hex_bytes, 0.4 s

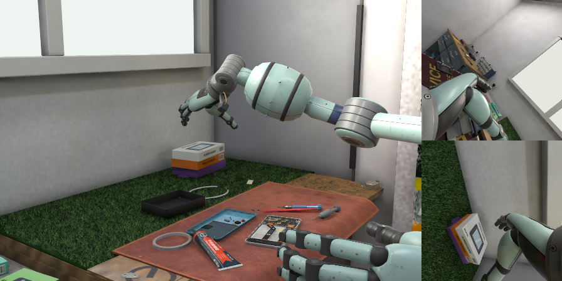R -4 202 1308, 26 73 63, -91 -3 40, 96, tips 15 -25 116, 21 119 116, 4 119 117, -13 120 113. L 124 185 463, -52 2 86, 85 9 51, 96, tips 15 12 123, 21 -106 124, 4 -106 125, -13 -107 122. Camera 344, 0 18 98, 100 1 0

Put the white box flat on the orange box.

7E35C466B800800800000800800800800800800800800800800800800800800800800800800000800800800800800800800800800800800800
